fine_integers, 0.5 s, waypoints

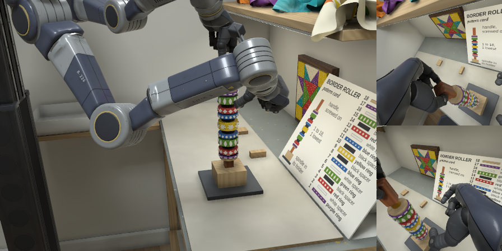R 538 -281 270, -24 67 -70, 94 34 0, 38, tips 15 10 114, 15 83 115, 6 43 74, -10 40 66, -22 39 59. L 498 -188 351, -1 0 -100, -58 -82 0, 10, tips 15 -28 124, 15 -64 125, 6 -44 72, -10 -40 64, -21 -39 58. Base. Camera 290 -1111 544, 10 93 -35, 99 -13 -5
53828,-28082,27027,-13941,-19898,-5835,3767,1535,1043,11406,1530,8297,11476,631,4322,7394,-998,4006,6602,-2152,3860,5916,49849,-18828,35086,-29950,9478,103,1043,1520,-2837,12406,1525,-6383,12515,636,-4376,7183,-979,-4015,6391,-2116,-3910,5772,0,0,0

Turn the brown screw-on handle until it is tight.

53856,-28047,27039,-13946,-19903,-5827,3773,1489,1083,11397,1458,8290,11490,632,4323,7405,-1008,4013,6472,-2141,3836,5915,49799,-18852,35167,-27281,15617,59,0,1695,-4953,11733,1820,-4371,11759,641,-4387,6716,-974,-4008,5960,-2070,-3923,5373,-5,27,3
